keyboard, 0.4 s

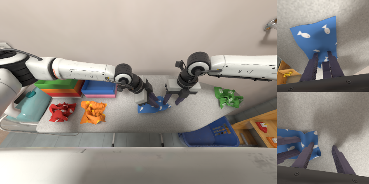R 180 450 246, -4 100 1, 100 4 0, 58. L 97 445 242, 58 82 1, 0 -1 100, 30. Base. Head 0 55. Camera 1343, 0 82 58, 100 0 0

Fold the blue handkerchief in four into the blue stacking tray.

R> d14 f1
